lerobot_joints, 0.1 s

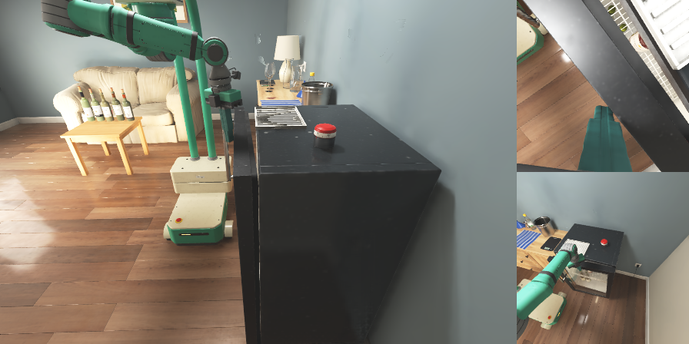R joints 16 105 -101 117 -81 69 -39, 462 318 970, -1 8 -100, 68 73 5, 0. Camera 1239 405 1298, -86 1 -52, 2 100 -1
{"j1.pos": 15.9, "j2.pos": 104.8, "j3.pos": -100.9, "j4.pos": 116.5, "j5.pos": -81.1, "j6.pos": 69.4, "j7.pos": -39.1, "grip.pos": 0}

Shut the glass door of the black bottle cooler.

{"j1.pos": 15.6, "j2.pos": 104.6, "j3.pos": -100.6, "j4.pos": 116.3, "j5.pos": -81.1, "j6.pos": 69.5, "j7.pos": -38.9, "grip.pos": 0}
